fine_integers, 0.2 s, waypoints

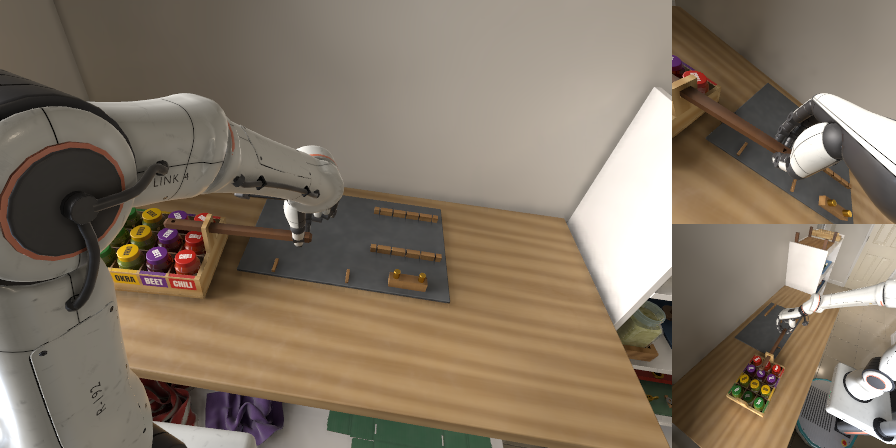R 581 -115 138, 3 4 -100, 100 4 3, 14, tips 22 48 176, 33 83 177, 9 83 177, -14 60 80, -31 59 72. Base. Camera -43 -206 743, 74 2 -67, 9 -99 7
58141,-11530,13792,-21655,-22660,-766,1387,2165,4797,17601,3335,8345,17734,942,8283,17723,-1436,6003,7989,-3113,5927,7208,0,0,0

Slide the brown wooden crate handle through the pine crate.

58039,-8859,13838,-21611,-22653,-829,0,2434,7742,16515,3118,7062,17258,816,6800,17040,-1468,6042,7983,-3057,5923,7189,-7,-4,1
